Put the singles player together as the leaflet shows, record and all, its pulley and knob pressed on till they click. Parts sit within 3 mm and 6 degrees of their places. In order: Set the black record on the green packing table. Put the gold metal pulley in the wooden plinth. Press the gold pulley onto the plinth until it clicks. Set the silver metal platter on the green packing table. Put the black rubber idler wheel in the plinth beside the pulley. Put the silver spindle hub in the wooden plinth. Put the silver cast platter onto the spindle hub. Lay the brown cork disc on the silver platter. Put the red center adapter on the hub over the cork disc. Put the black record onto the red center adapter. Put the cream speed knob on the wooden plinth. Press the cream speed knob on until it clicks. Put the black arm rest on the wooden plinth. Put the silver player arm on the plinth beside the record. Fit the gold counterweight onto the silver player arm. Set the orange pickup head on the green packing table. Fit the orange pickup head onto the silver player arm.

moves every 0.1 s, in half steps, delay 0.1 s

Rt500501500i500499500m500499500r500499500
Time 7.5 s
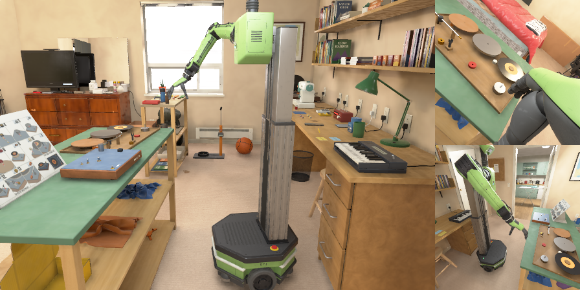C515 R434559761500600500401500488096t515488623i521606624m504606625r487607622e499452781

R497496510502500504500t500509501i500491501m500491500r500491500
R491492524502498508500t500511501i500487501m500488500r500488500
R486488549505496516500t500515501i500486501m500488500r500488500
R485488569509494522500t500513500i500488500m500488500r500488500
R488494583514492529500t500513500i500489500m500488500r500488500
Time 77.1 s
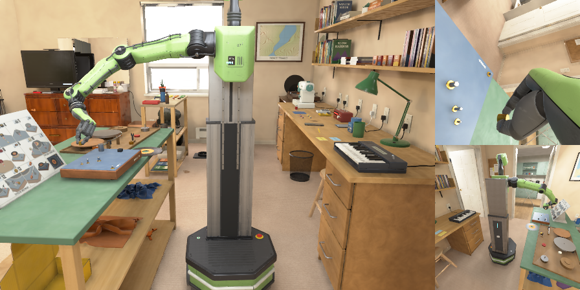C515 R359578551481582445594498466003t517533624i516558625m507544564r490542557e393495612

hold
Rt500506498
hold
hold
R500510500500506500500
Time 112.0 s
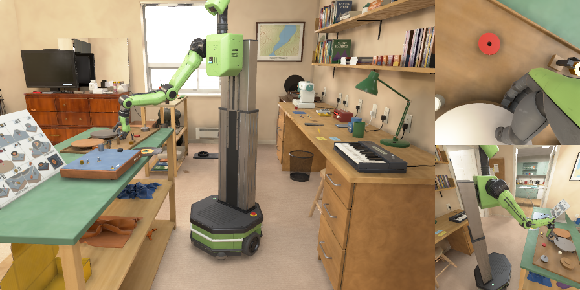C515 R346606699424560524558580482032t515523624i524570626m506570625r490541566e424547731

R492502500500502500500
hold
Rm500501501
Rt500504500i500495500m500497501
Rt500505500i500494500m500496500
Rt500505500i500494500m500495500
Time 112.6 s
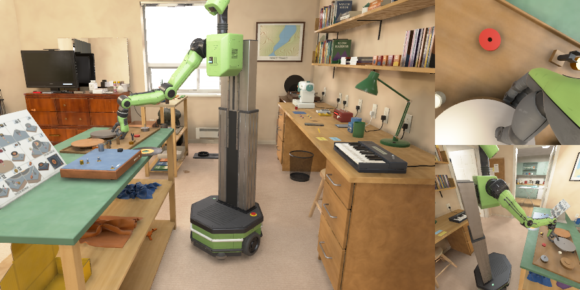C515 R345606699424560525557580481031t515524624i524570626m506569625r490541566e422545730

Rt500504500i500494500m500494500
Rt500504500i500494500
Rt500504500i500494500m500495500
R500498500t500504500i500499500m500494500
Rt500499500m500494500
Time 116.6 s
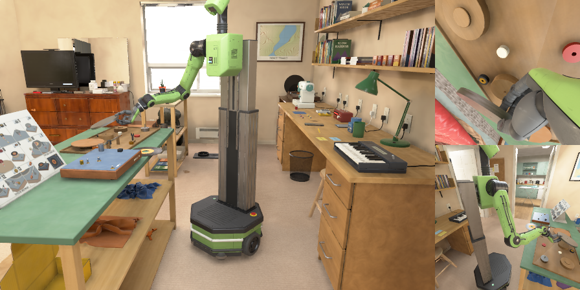C515 R344582713410495458495600498010t516534624i524558625m507559624r490543555e439552783

R499440522500510500500
R504460540500512498500
R509478556500514496500
R516492575502516494500
R523498591502520492500
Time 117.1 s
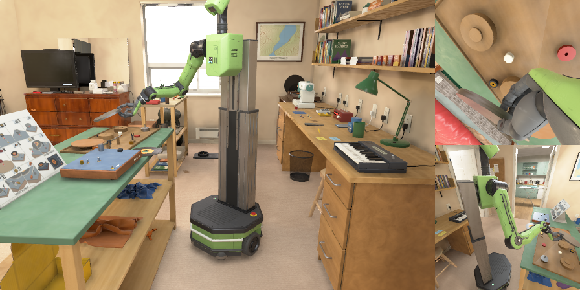C515 R347573722405499468499600499010t516534624i524558625m506559624r490543555e436546791

R531496599502522492500
R535492596502524492500
R541488588504524492500
R542486582504524492500
R540488578504526494500
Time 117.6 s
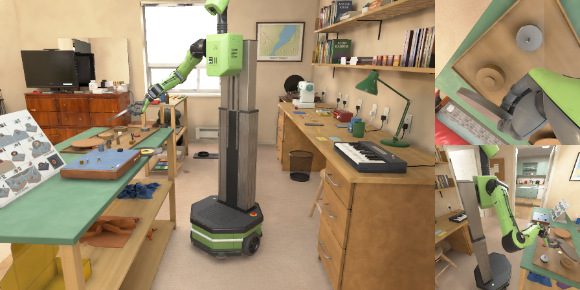C515 R358575747401509488509600501010t516534624i524558625m507559624r490543555e432526810

R536490578504528496500
R534490578506530498500t500522491i498489497
R532490576506530502500
R532488570504530504500
R531484566504530506500
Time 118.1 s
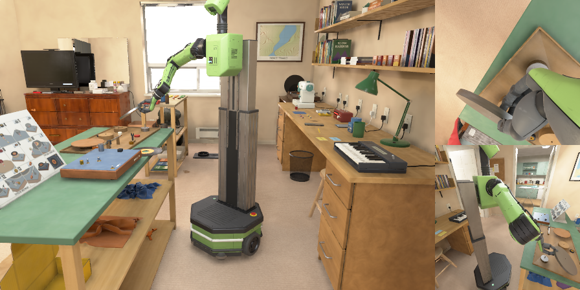C515 R368575768402514512514599501010t516534624i524558625m506559624r490543555e422503816

R529484563504528508500
R527486563505528512500
R524488571505532514500
R524492583507538516500
R525494591509540518500
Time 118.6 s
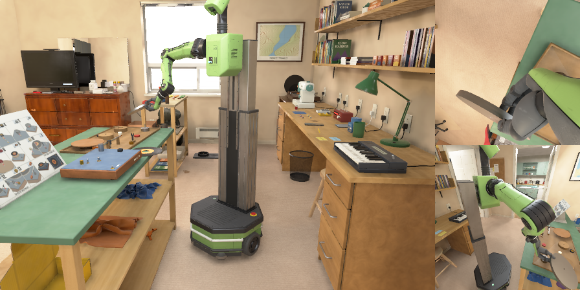C515 R376573785407507536508600500010t515534624i524558625m506559624r490543555e413491811

R527494591509538518500
R530494587511538517500
R536494582511538515500
R544494582511538515500
R548494582513536515500
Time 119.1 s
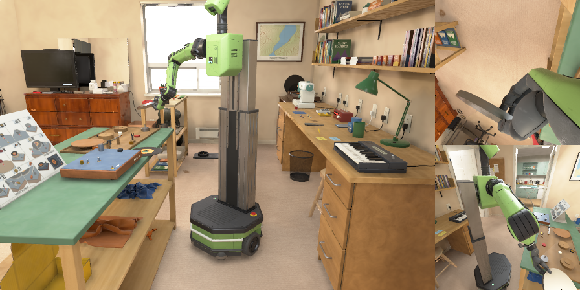C515 R385574808425493565496600506010t515534624i524558626m507560624r490543555e424497819

R554494577513536515500
R556492573515536513500
R555492563515532513500
R553490553513528511500
R546490544512522509500
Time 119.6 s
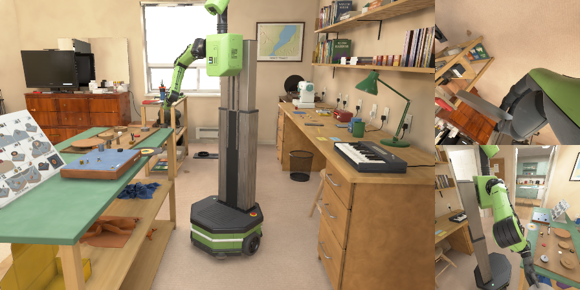C515 R400574828449479583489598518010t515534624i524558626m507560624r490543555e435503824

R540490534510520507500
R527490525508514506500
R517490515506510504500
R508490508
R502490502506502502500
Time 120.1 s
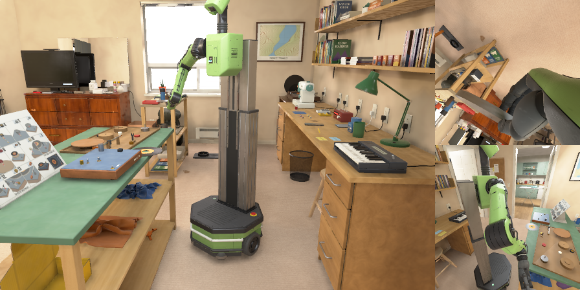C515 R408574835462473588488596525010t515534624i524558626m507560624r490543555e442506826

hold
hold
hold
R500492502506500502500
B500500503
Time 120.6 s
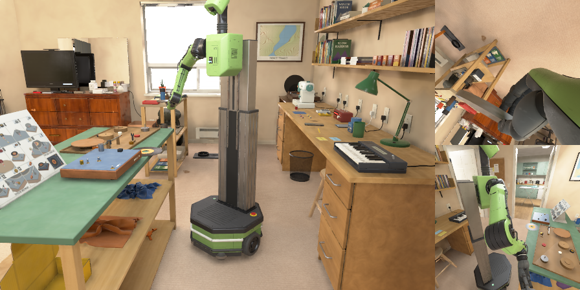C515 R409573835462472588488596526010t515534624i524558626m507560624r490543555e442507826

B500500512
B500500527
R496490498 B500500541
B500500554
B500500563
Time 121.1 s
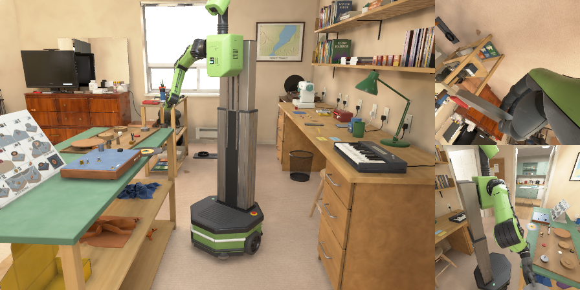C515 R400574825455471584486596526010t515534624i524558626m507560624r490543555e436507821

R498490500 B500500571
R498490500 B500500575
B500500578
B500500577
R500490500 B500500575
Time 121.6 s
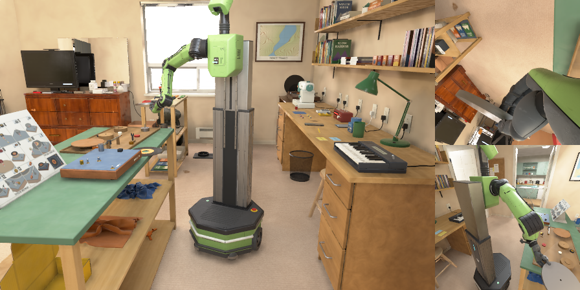C515 R381574792434471569479596521010t515534624i524558626m507560624r490543555e417507798

B500500568
B500500559
B500500548
B500500536
R500492504 B500500522
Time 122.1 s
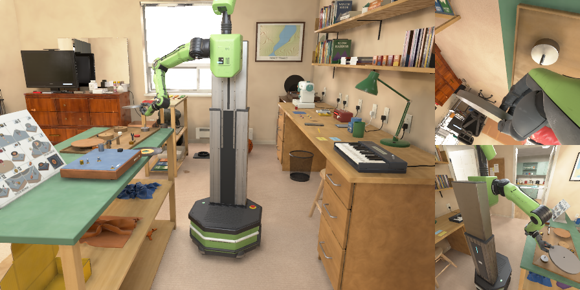C515 R372573761421471554475596516010t515534624i524558626m507560624r490543555e405507773

hold
R500490506 B504500503
B511500504
B518500508
B524500513
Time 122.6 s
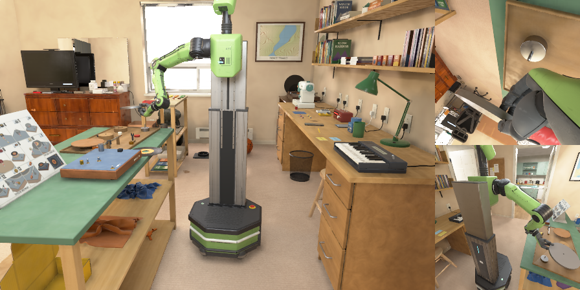C515 R371573755419471551475596515010t515534624i524558626m507560624r490543555e403507766

B530500517
R498492498i499490497 B537501521
R498492498 B543501523
B548501525
B553501527
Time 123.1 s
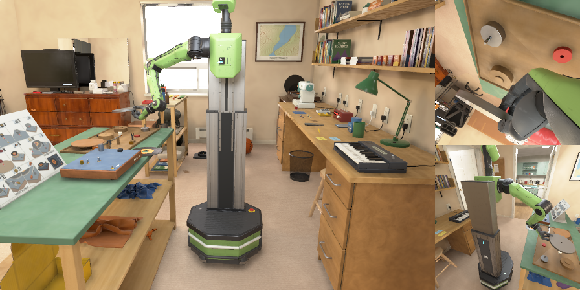C515 R367574726416471545474596513010t515534624i525558626m507560624r490543555e399507742

B558502532
B563502534
B566502535
B569502536
B572503538
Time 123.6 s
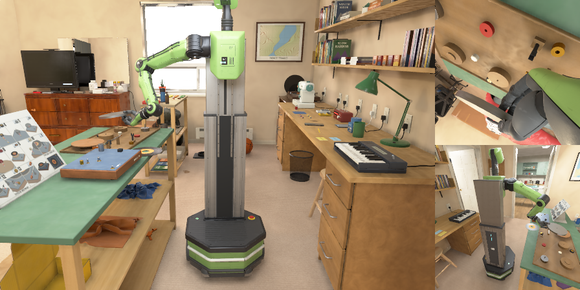C515 R366574676411471535473596510010t515534624i525558626m507560624r490543555e396507699

B574503539
B575503539
B576503539
B577503540
B577503540
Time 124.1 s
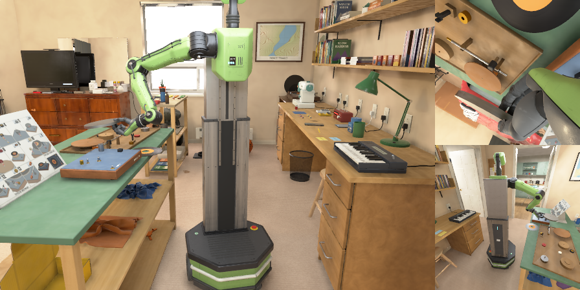C515 R373574617407471522471596506010t515534624i525558626m507560624r490543555e399507644

B576503540
B573503538
B571503537
B568502535
Rt502523491 B565502533
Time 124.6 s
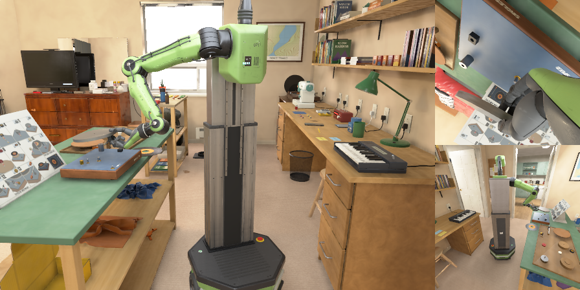C515 R388574559405471508471596502010t515534624i525558626m507560624r490543555e411507589

B561502532
B557502531
B552502527
B547501524
B541501520
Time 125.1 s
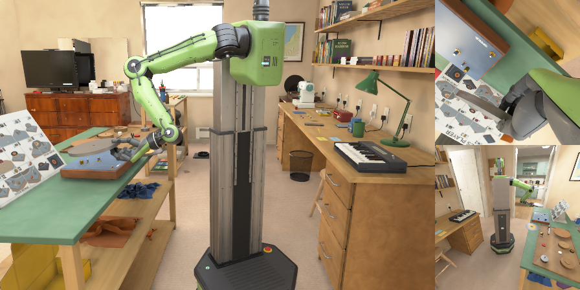C515 R406574516404471497471596499010t515534624i525558626m507560624r490543555e425507547

B535501518
R496490504 B528501516
B522501511
B515501507
B509501504
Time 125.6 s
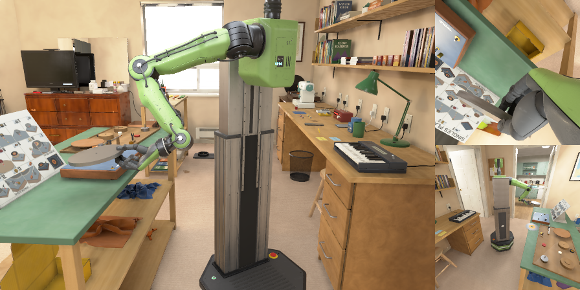C515 R417574495405471492471596497010t515534624i525558626m507560624r490543555e435507524

hold
hold
hold
hold
hold
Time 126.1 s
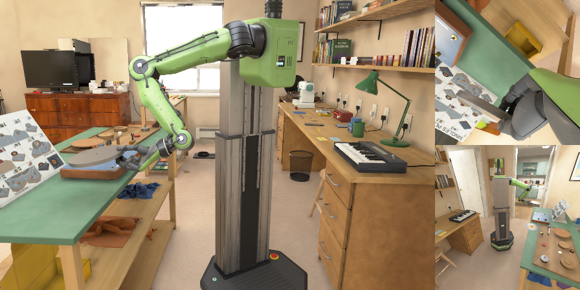C515 R417574494405471492471596497010t515534624i525558626m507560624r490543555e436507522

R502494500 B500500500
R502492502
R500488502
hold
hold
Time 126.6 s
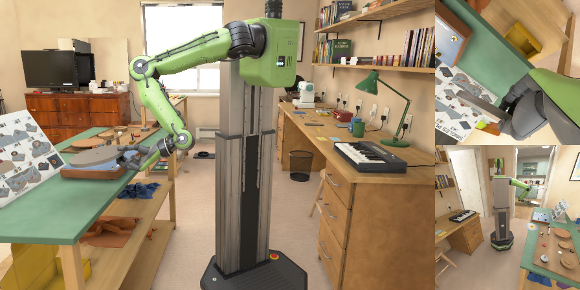C515 R418573494405471492471596497010t515534624i525558626m507560624r490543555e436507522

hold
B496500503
B486500512
B473499527
R496490504 B460498542
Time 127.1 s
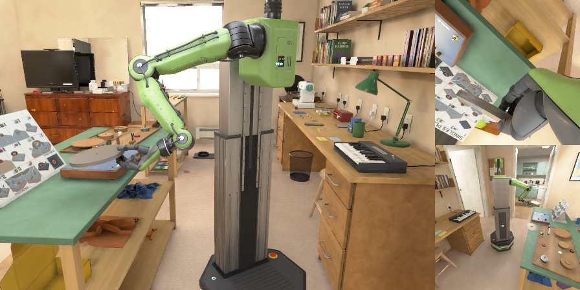C515 R417573494405471490471596497010t515534624i525558626m507560624r490543555e436507523

R496490502 B449497553
R498490500 B441497558
B436496563
R498492500 B435496564
B437496561
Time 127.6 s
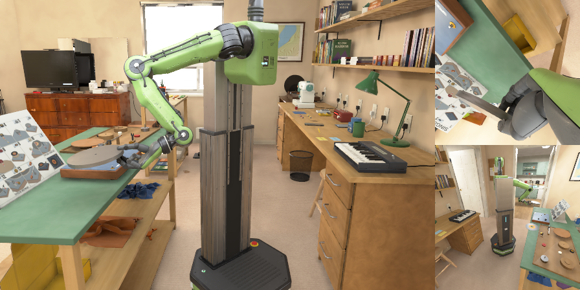C515 R417573495409470472472596491010t515534624i525558626m507560624r490543555e430507526

B442496555
B451497547
B462498535
B476498521
R500492496t502523490i498490496m498489496 B489499510
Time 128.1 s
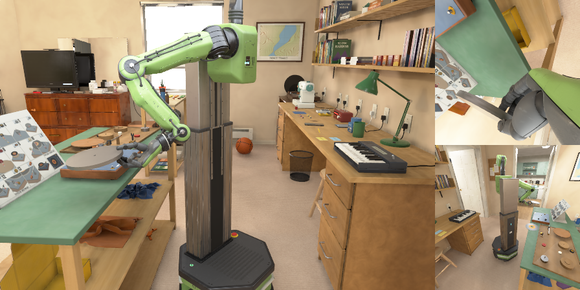C515 R416573496414471457474596486010t515534624i525558626m507560624r490543555e424507529

R500492498
hold
hold
hold
R492504498496506504500 B500500500
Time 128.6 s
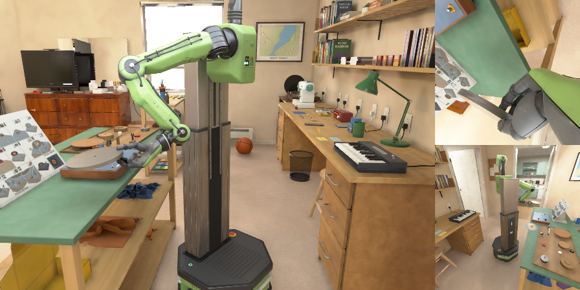C515 R416573496415471456474596486010t516535624i525559625m505560625r490543555e423507529

R484512491492512506500
R475524485490520508500
R471532485490526508500
R470546494492532506500
R472556501494536504500
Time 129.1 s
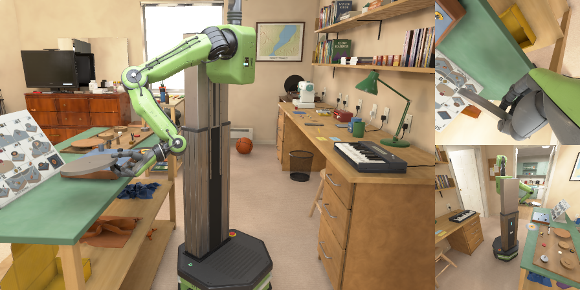C515 R411581494410466473469594486010t516535624i525559625m505560625r490543555e425517533

R484562509498534502500
R495562514502532500500
R503556516504528500500
R507546516506522500500
R507532514504516500500
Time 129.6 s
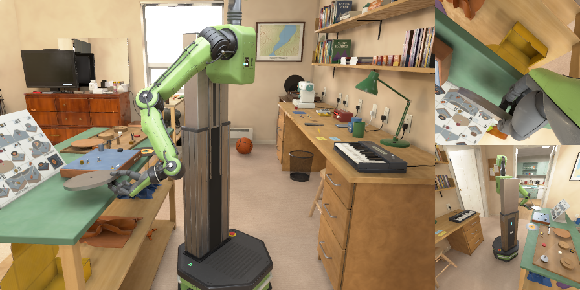C515 R408599497405468500468595497010t516535624i525559625m505560625r490543555e436536537

R505522510504512502500
R504514506502510502500
R504510504502508502500t500522491i497488496m501489496
R500508502502508504500
R498508500502510504500
